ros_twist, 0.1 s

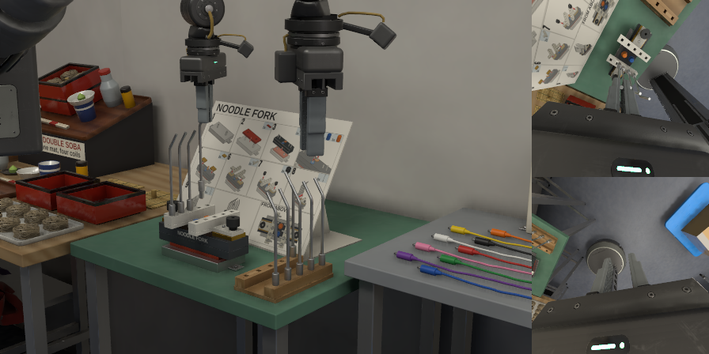R 440 -401 351, 0 0 -100, -17 -99 0, 28. L 466 202 287, 1 0 -100, -66 -75 0, 4. Base. Camera 65 -1295 549, 32 92 -24, 94 -33 0

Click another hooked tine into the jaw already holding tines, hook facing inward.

right_twist: {linear: {x: 0.000, y: 0.000, z: 0.000}, angular: {x: 0.00, y: 0.00, z: 0.00}}
right_gripper: {position: 0.028}
left_twist: {linear: {x: -0.017, y: 0.020, z: -0.037}, angular: {x: 0.01, y: 0.03, z: -0.86}}
left_gripper: {position: 0.000}
cmd_vel: {linear: {x: 0.000, y: 0.000}, angular: {z: 0.00}}
